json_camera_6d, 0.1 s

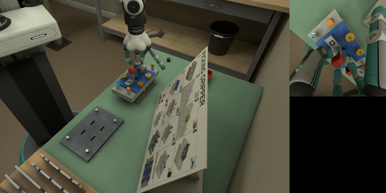R -25 -134 831, 4 69 72, -57 61 -55, 5, tips 0 -11 147, 100 -33 140, 5 8 147, -7 9 147, -89 -29 145. Base. Camera 636, -2 -68 -73
{"arm": {"position": [-0.025, -0.134, 0.831], "rotation": [0.819, 0.395, -0.417, -0.573, 0.606, -0.552], "gripper": 0.005, "thumb": [0.000, -0.011, 0.147], "index": [0.100, -0.033, 0.140], "middle": [0.005, 0.008, 0.147], "ring": [-0.007, 0.009, 0.147], "little": [-0.089, -0.029, 0.145]}, "base": [0.000, 0.000, 0.000]}

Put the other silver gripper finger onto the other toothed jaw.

{"arm": {"position": [-0.025, -0.130, 0.836], "rotation": [0.819, 0.394, -0.418, -0.573, 0.606, -0.551], "gripper": 0.000, "thumb": [0.000, 0.001, 0.140], "index": [0.100, -0.032, 0.140], "middle": [-0.002, -0.003, 0.139], "ring": [-0.002, 0.002, 0.142], "little": [-0.089, -0.029, 0.146]}, "base": [0.000, 0.000, 0.000]}
